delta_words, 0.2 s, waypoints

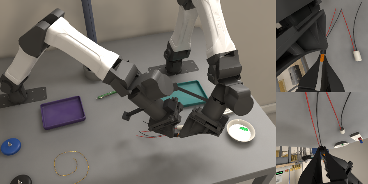R 100 717 524, 70 70 -14, 24 -5 97, 13. L 134 711 518, -43 78 -45, 36 60 71, 9. Camera 776, 0 72 70, 100 0 0

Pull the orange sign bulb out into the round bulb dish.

R left 1 down 1 tipaway 0 close 3 L right 3 tipaway 0 close 3
